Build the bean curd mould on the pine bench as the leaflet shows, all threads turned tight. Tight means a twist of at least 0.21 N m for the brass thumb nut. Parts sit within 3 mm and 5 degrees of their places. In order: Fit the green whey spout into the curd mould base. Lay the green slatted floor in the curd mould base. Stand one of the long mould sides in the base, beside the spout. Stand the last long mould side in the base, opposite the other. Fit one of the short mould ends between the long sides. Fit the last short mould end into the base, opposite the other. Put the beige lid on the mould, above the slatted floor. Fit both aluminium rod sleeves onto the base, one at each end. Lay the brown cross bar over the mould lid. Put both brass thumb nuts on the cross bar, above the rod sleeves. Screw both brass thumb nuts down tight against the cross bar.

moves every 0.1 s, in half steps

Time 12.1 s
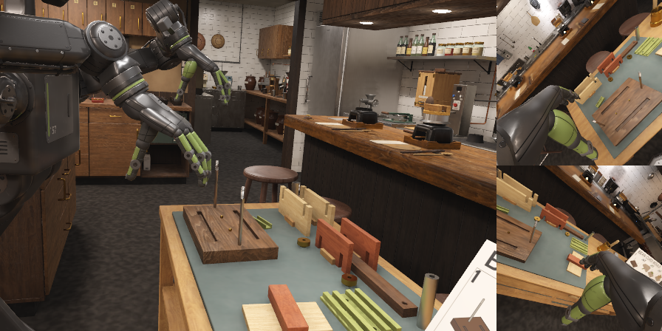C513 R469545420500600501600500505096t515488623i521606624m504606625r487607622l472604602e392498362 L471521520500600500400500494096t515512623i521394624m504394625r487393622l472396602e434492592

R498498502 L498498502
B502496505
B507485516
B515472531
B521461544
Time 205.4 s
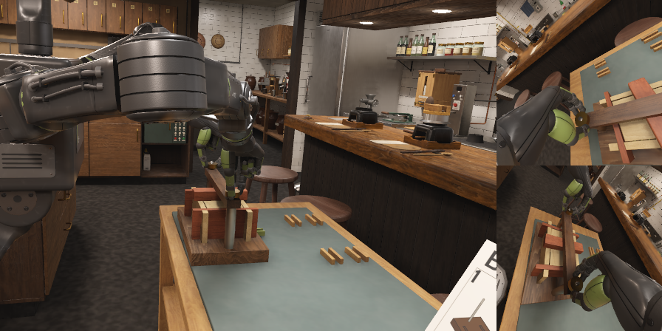C513 R496562466501600501530499595023t512528624i525566626m505565625r490541557l479541551e475504367 L480562527501600500411501453023t517473624i524435625m506434625r490459557l479459552e423485578

R496496501500560500500t507529489r499501499 L494496501500568500500
R496496501500542500500m500487495r500501499 L494496501498546500500
R496496501500530500500 L494498501498530500500t499473490r500498499
R496496501498526500500e508488515 L494496501500524500500
R495496503498524500500 L494496501500524500500
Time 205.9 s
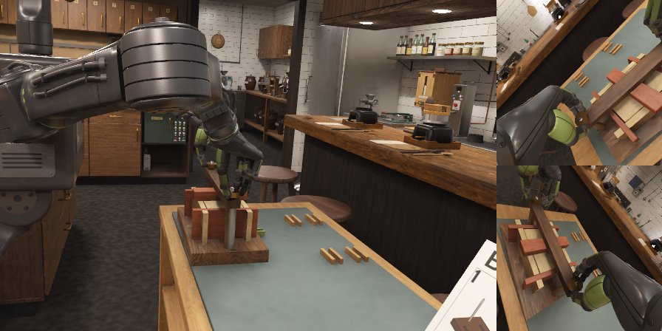C513 R495562465501600502564498577022t513528624i524566625m505565625r490543556l478542551e476501369 L480562526501600501400501493023t516473624i524435626m506434625r490457556l478458551e414489586

R495496503498524500500t508529490i497483495 L496496501498524500500
R495494503500524500500 L496496501498524500500
R495496503500522500500 L496496501500524500500
R495496503498522502500 L496496501500524500500
R495496503498524502500t509529489 L496496501500524500500
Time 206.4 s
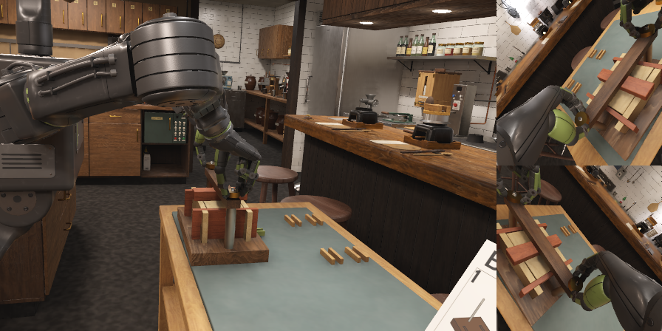C513 R495562465500600501578499562022t513528624i524566626m505565625r490543556l478542551e478500373 L479562526501600501401500515023t517472624i524435625m506434625r490457556l478458551e409492589

R495496503500522500500 L495496503498522500500t498474490m500515494e488520512
R495496503500514500500 L495496503498516500500
R495496503498510500500 L496496501500510500500
R495496503498508500500 L496496501500508500500t496474490
R495496503498508500500 L496496501500508500500
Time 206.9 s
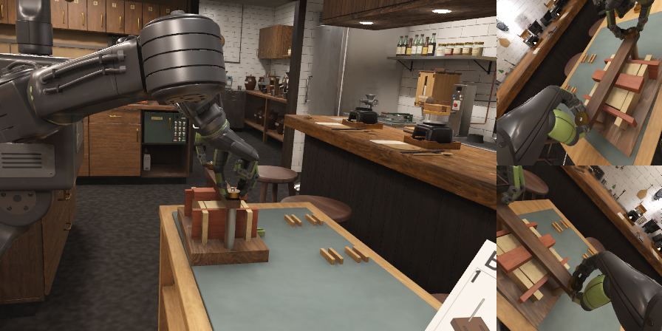C513 R495562465500600501586499551022t514528624i525566626m505564625r490543556l478542551e479499376 L479562527501600500404501528023t517472624i524435625m506434625r490457556l478458551e408494591

R495496505500508500500 L496496501500508500500
R495496503500508500500 L496496501500508502500
R495496503500508500500 L496496501498510502500
R495496505498508500500 L495496503498510500500
R495496505498508500500 L495496503500508500500
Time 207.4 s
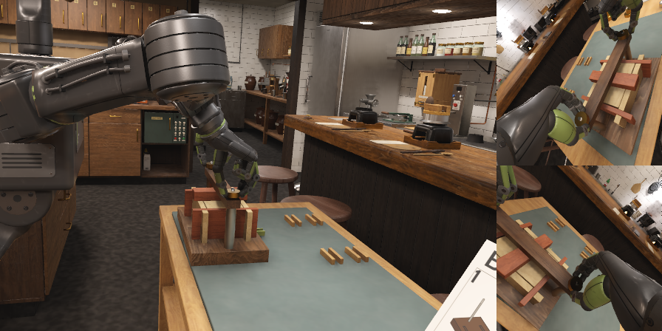C513 R495562465501600501590499544022t514528624i525566626m505565625r490543556l478542551e480498378 L479562527500600500406501535023t517472624i524435625m506434625r490457556l478458551e407495591

R495496503500508500500 L496496501500508500500t495474490
R495496503500508502500t509529489i497482494m500488495 L496496501500508500500
R495496505498508502500e504490515 L495496503500508500500
R495496505498508500500 L496496501500510500500
R495496503500508500500 L496496501500510500500t494474490
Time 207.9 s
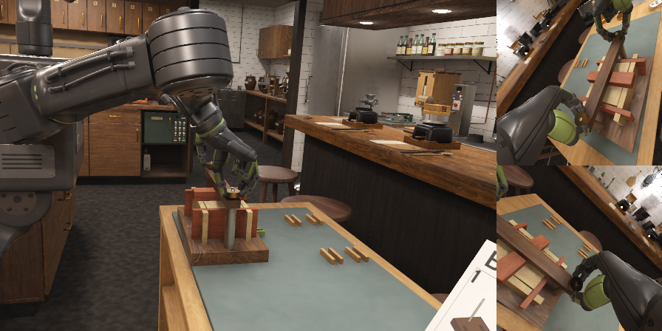C513 R495562465500600501593499538022t514528624i525566626m505565625r490543556l478542551e481497380 L479562527501600500409500541023t517472624i524435625m506434625r490457556l478458551e406496591

R495496505500508500500 L497496504500508500500
R495496505498508500500 L497496504500508500500
R495496505498508500500 L497496504500508502500
R495496505500508500500t510529488i496482493 L497496504498510502500
R495496505500508500500 L497496504500510500500
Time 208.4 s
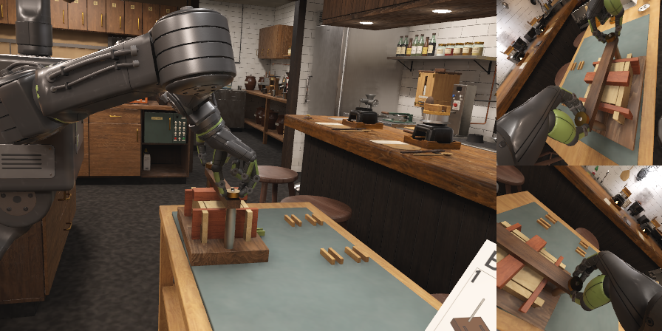C513 R495562465501600502595499531022t514528624i525566626m505565625r490543556l478542551e482496382 L479562526500600500412500548023t517472624i524436625m506434625r490457556l478458551e406496592

R495496505498508500500 L497496504500508500500t493474490
R497496506498508502500 L497496504500508500500
R497496506500508502500 L497496504500510500500
R495496505500508500500 L497496504500510500500
R495496505500508500500 L498496502500508500500
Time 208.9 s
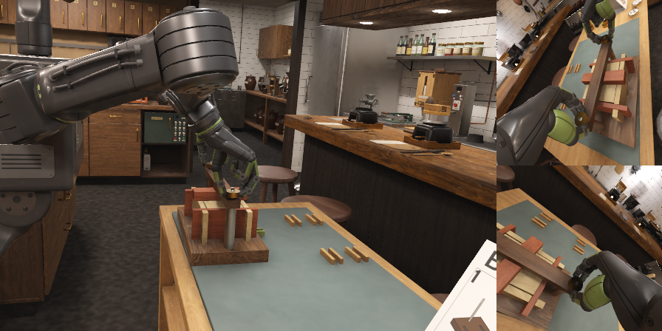C513 R495562465500600502597499524023t514528624i524566625m505564625r490543556l478542551e483496384 L479562527500600500416500554023t516472624i524435625m506434625r490457556l478458551e406497592

R495496505498508500500 L496496501500508500500
R495494505498508500500 L496496501500510500500
R495494505500508500500 L496496501500510500500e502496498
R495496503500508500500 L496496501498510500500
R495496503500508500500 L496496499498510500500t500475491
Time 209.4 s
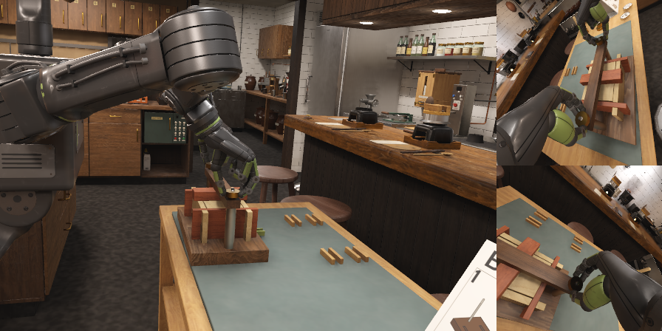C513 R495562465501600502598499517023t514528624i524566625m505564625r490543556l478542551e483495386 L479562527500600500420500560023t511472623i524435626m506434625r490457556l478458551e406497592

R497496506498512502500 L496496499500512500500
R497496506498518502500 L494496499500518500500
R495494505500520500500 L494496499500520500500
R495496503500516500500 L494496499500516500500
R497496504500510500500 L494496499500512500500
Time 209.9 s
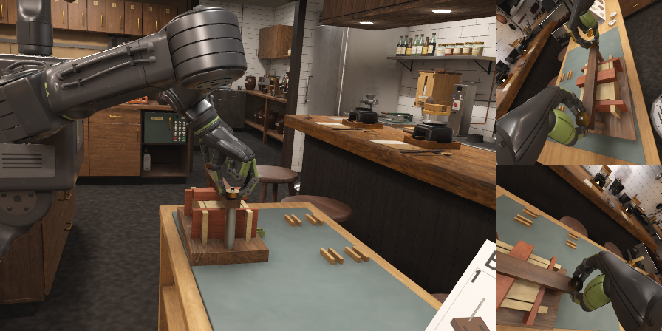C513 R495562465500600501600500504023t514527624i524566625m505565625r490543556l478542551e485495390 L479562527500600500428500570023t513472624i524435626m506435625r490457556l478458551e406499593

R497496504498508500500 L494496499500510500500
R496498499500500500500 L496498499500500500500
Lt500474491i497517494m500514495
hold
hold
hold
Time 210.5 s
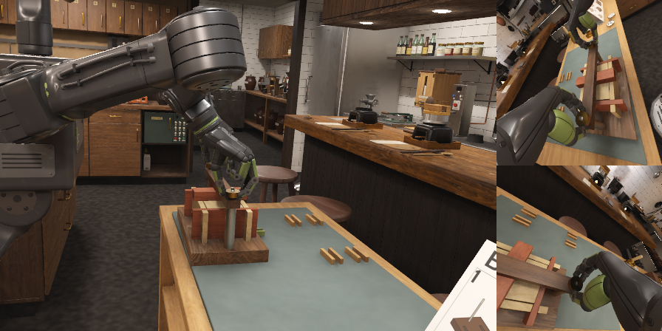C513 R495562465501600502600499503023t514528624i524566625m505564625r490543556l478542551e485495390 L479562527500600500429500570023t513472624i524434626m506435626r490457556l478458551e406499593

R497496504498506500500
R497494506498510500500
R497494506498512500500
R497494506498514500500t511529489
R497496504500514502500
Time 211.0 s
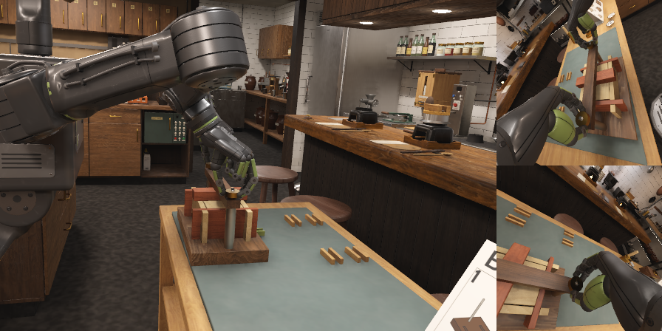C513 R495562465501600500600499496023t514528624i524566625m505565625r490543556l478542551e486494394 L479562527500600500429500570023t513473624i524435626m506435626r490457556l478458551e406500593

R497496504500512500500
R497494504500512500500
R497494504500512500500
R497496504500510500500
R497494504500508500500 Lt501474491
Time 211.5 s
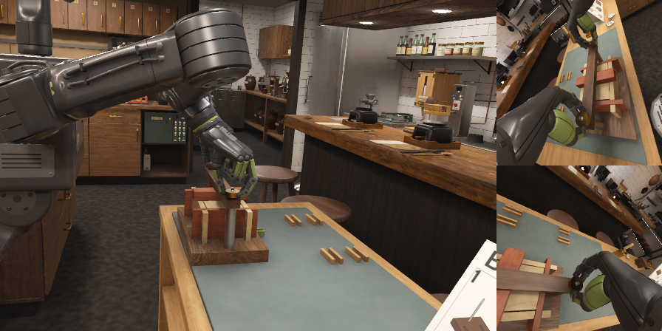C513 R495562465501600501599499486023t514528624i524566625m505565625r490543556l478542551e486494396 L479562527500600500429500570023t513473624i524434626m506435626r490457556l478458551e406500593

hold
R497496504498506500500
R498498500500500500500 L498498500500500500500
hold
hold
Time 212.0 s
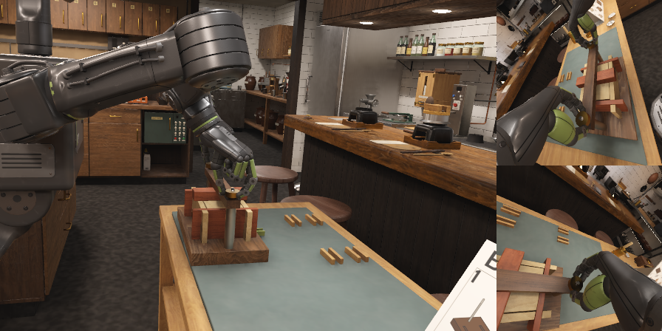C513 R495562465501600501599499485023t514528624i524566625m506565625r490543556l478542551e486495396 L480562527500600500429500570023t513473624i524434626m506435626r490457556l478458551e406499593

hold
hold
R498496502500506500500 L496498499500504500500
R498496502500510500500 L496498499500508500500t502473491i498517494
R498496502498510500500 L496498499500510500500
R498496502498510500500 L496498499500512500500
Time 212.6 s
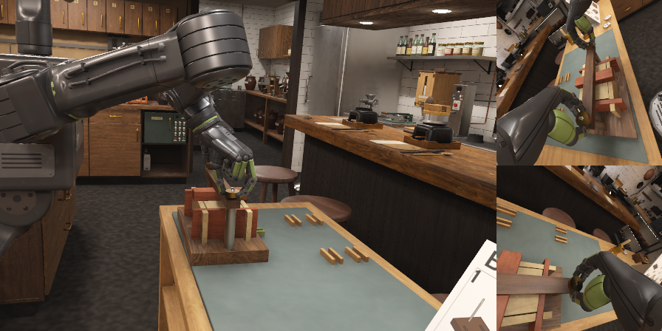C513 R495562465501600501598499480023t514528624i524566625m506564625r490543556l478542551e487495397 L480562527500600500432500574023t515473624i524435626m506435626r490457556l478458551e407500593

R498496502500512500500 L496498499500512500500
R498496502500512500500t513530488i497481493 L496498499500512500500
R498496502500512500500 L496498499500510500500
R498496502500510500500 L494498499498510500500
R498496502498508500500 Lt498473490m500512495
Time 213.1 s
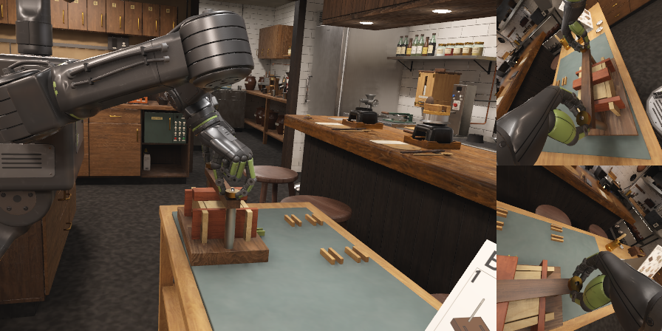C513 R495562465501600501596499472022t514528624i524566625m506564625r490543556l478542551e487495399 L480562527501600500439501579023t517473624i524434626m506436626r490457556l478458551e407502593

L494498497500504500500
hold
Lt497474491
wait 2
R498498500500500500500 L498498500500500500500t496474490
hold
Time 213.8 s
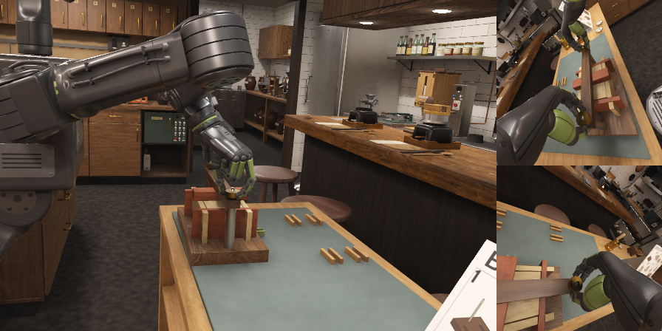C513 R495562465502600501596499472022t514528624i524566625m506564625r490543556l478542551e487495400 L480562527501600500438500579023t517473624i524434626m506436626r490457556l478458551e407502593

hold
hold
R498498500500500500500 L498498500500500500500
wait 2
Lt495474491m500511495
Rt510521493i497486495m500493497 Lt496481494i498513496m500508497
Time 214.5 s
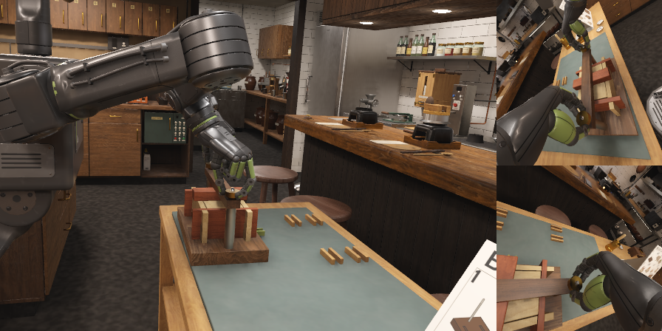C513 R495562465502600501596499473022t515528624i524566625m506564625r490543556l478542551e487495399 L480562527501600500438500578023t516473624i524434626m506436626r490457556l478458551e407502593

R498498502500504502500t503506499i499496499m500498499 L496498499500504500500t499494499i499504499m500502499
R498496502t500499500i500501500m500501500 L494498497t500501500i500499500m500499500
R498496502t500497500i500503500m500503500 L494498497500504500500t500503500i500497500m500497500
Rt501495500i500505500m500505500r500500501 Lt499505500i500495500m500494500
R498498500498502500500t502487500i500513500m500514500r500497503l500499501 Lt499513500i500487499m501485499r500500503l500501501
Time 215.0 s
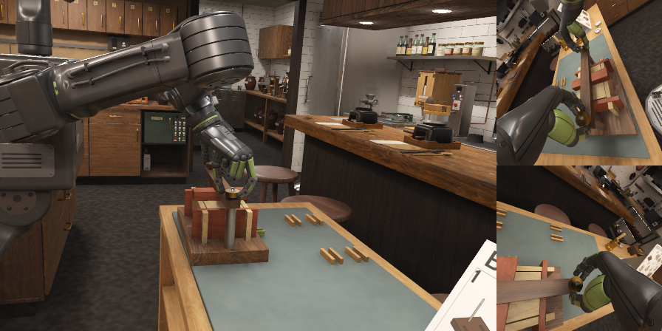C513 R495562466501600501596500471032t514523624i524571625m506569625r490542556l478542551e487495400 L479562527501600500440500580032t516477624i524429626m505430626r490457556l478458551e408502593

R498498500t501489500i500509500m501515500r500498506l501498505 Lt499510500i499490500m501485499r500501504l500502505
Rt501494500m501508500r500499504l500498504 Lt499506500i499494500m501492499r500502507l500502504
Rr500500506 Lm500499500r500501504l501501506
Rm500498500l501498503 Li500501500m500503500r500500503
R498496498r500500504l501499503 L498494498r500500502l501500504
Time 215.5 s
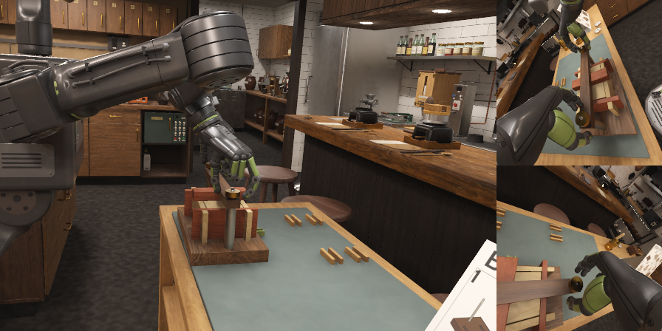C513 R495562466501600500596499471049t515515624i524579625m506579625r490540564l479538556e487495401 L479562527501600500440500580050t515485624i524421626m506421625r490458563l479461558e407502593

R498482498r500500502 L498482500t500499500r500500502l500500502
R499466490502498500500 L497466506
R507452465502486500500r500500501l500500501 L490450529r500501501
R515442440500472500500 L480442554r500501501
R520440422500462500500l500500501 L475440571
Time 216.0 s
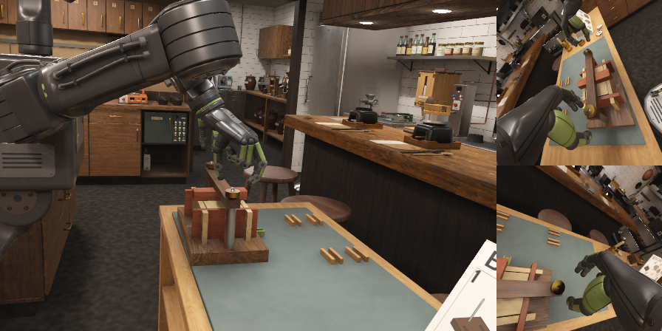C513 R497551457501600501599499485049t515515624i524579625m506579625r490540566l479538558e483492388 L477551536501600500440500580048t515485624i524422626m506421625r490459565l478461559e401502595

R523444416500456500500l500501501e433514365 L474442577500500502500r500501501e446504512
R522452422500460500500 L475452573e456502508
R518466436500468500500 L481464562
R512492463500480500500 L488490537
R504510486 L496510516
